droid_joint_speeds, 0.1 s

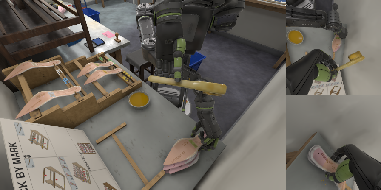R joints 82 -15 -85 40 53 -55 5, 639 144 842, 29 -28 -91, 64 77 -3, 39, tips 17 17 125, 21 72 126, 3 72 126, -10 40 66, -22 39 60. L joints 121 -11 -104 35 -87 91 47, 651 5 1156, 92 18 -35, 38 -12 92, 4, tips 14 -39 125, 21 -56 124, 3 -59 125, -13 -59 121, -28 -65 110. Torso joints 329. Base. Camera 924 -16 1387, -65 -16 -75, -23 97 -1

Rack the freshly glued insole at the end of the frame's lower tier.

[0.00, 0.00, 0.00, 0.00, 0.00, 0.00, 0.00, 0.74, 0.000, 0.000, 0.000, 0.000, 0.000, 0.000, 0.000, 0.000, 0.000, 0.000, 0.000, 0.000, 0.000, 0.000, 0.000, 0.00, 0.00, 0.00, 0.00, 0.00, 0.00, 0.00, 1.00, 0.000, 0.000, 0.000, 0.000, 0.000, 0.000, 0.000, 0.000, 0.000, 0.000, 0.000, 0.000, 0.000, 0.000, 0.000, 0.000, 0.000, 0.000, 0.00]
